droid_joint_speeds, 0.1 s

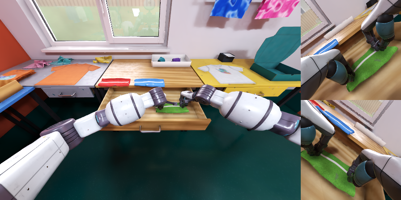R joints 93 56 -69 107 40 -55 49, 806 -243 681, 10 2 -99, 98 16 10, 0, tips 21 49 153, 30 64 154, 6 63 154. L joints 92 23 -69 101 22 -78 60, 793 -79 674, 10 -2 -100, -98 17 -10, 0, tips 20 -50 154, 30 -61 154, 6 -60 154. Torso joints 265. Base. Head 0 42. Camera 266 0 1220, 74 0 -67, 0 -100 0

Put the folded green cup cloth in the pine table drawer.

[-0.03, -0.01, 0.00, -0.02, -0.03, 0.02, 0.01, 1.00, 0.000, 0.000, 0.000, 0.000, 0.000, 0.000, 0.000, 0.000, 0.000, -0.02, 0.00, 0.00, -0.02, -0.02, 0.02, 0.00, 1.00, 0.000, 0.000, 0.000, 0.000, 0.000, 0.000, 0.000, 0.000, 0.000, 0.000, 0.000, 0.000, 0.00, 0.00, 0.00]
